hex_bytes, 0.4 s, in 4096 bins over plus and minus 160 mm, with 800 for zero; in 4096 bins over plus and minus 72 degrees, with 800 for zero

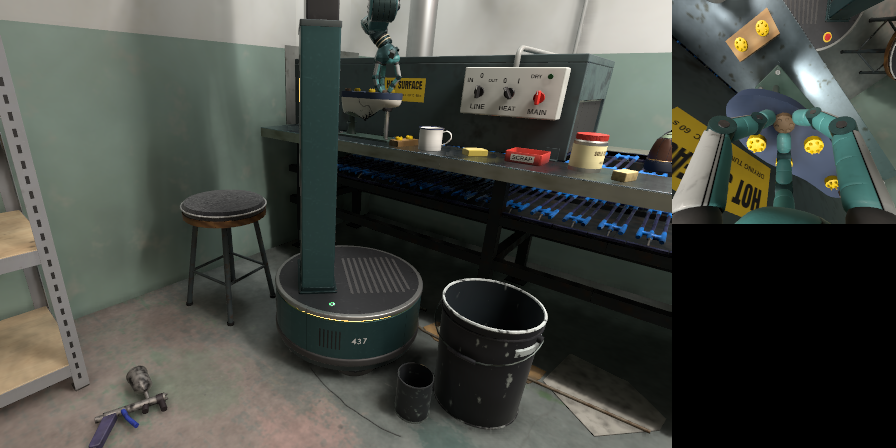R 191 28 1588, 0 100 0, -91 0 41, 24, tips 0 -20 152, 18 10 152, -17 10 152. Base. Camera 910, 1 35 94, 100 -3 0

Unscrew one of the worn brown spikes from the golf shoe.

80F803802802808268F1E80081C7F27F37F37F581E7E97EE800800800
